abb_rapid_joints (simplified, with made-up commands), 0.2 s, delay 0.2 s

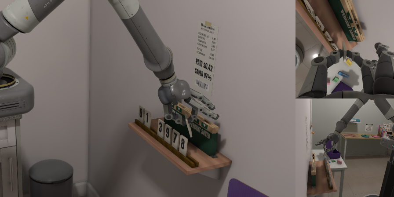R joints 36 39 15 108 12 8 -5, 672 -225 1060, 49 -4 -87, 69 -59 42, 2, tips 0 -15 175, 30 97 175, 0 11 177, -30 103 173. Torso joints 938. Camera -417 -1457 1734, 56 75 -35, 82 -58 6
MoveAbsJ [36.1,38.9,14.6,108.0,11.6,7.6,-5.2], v10, fine, tool0;
g_MoveTo 2.2;
Set_thumb [0.0,-14.8,175.5];
Set_index [30.3,96.7,175.4];
Set_middle [0.0,10.8,176.9];
Set_ring [-30.3,103.0,173.4];
Set_torso [937.8];

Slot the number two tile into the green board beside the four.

MoveAbsJ [21.3,34.9,2.6,107.8,25.1,14.2,20.6], v300, fine, tool0;
g_MoveTo 0.0;
Set_thumb [0.0,-7.3,172.6];
Set_index [30.3,94.6,176.1];
Set_middle [0.0,2.4,173.7];
Set_ring [-30.3,108.3,169.7];
